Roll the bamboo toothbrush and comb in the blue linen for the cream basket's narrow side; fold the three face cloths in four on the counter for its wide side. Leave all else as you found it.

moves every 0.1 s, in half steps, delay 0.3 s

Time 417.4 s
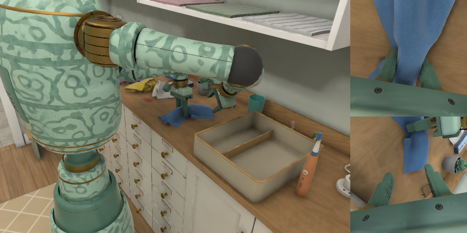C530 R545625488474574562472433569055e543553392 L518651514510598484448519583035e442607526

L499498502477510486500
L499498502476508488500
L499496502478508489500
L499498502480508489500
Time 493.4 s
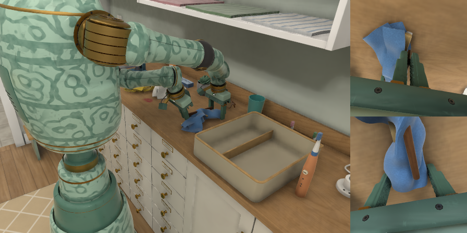C530 R557654516507600505442500581062e526566455 L521644495532591526442497581007e442609516

R499502502500500500494
hold
R499502502500500500497
hold
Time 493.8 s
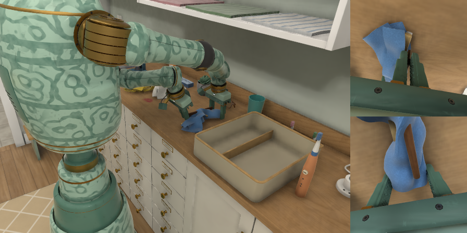C530 R558654516507600505442500581050e526567455 L521644495532591526442497581007e442609516

hold
R500502500500500500494
hold
R499502502500500500494
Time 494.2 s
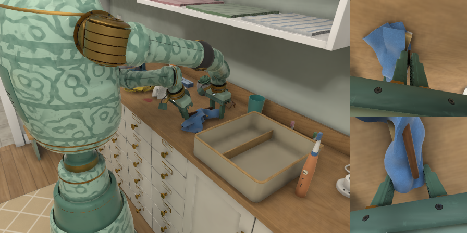C530 R557654516507600505442500581047e526567455 L521644495532591526442497581007e442609516

hold
hold
R500502500500500500494
hold
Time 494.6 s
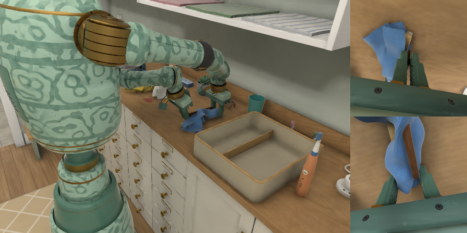C530 R557654516507600505442500581035e526567455 L521644495532591526442497581007e442609516

R499502502500500500494
hold
hold
R500502500500500500494
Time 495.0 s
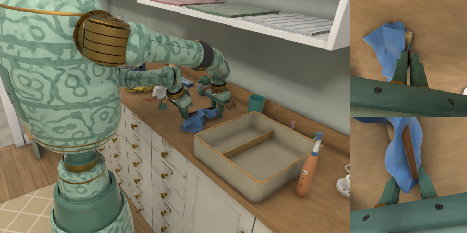C530 R557654516507600505442500581029e526567455 L521644495532591526442497581007e442609516

hold
R500502500501500498494
hold
hold
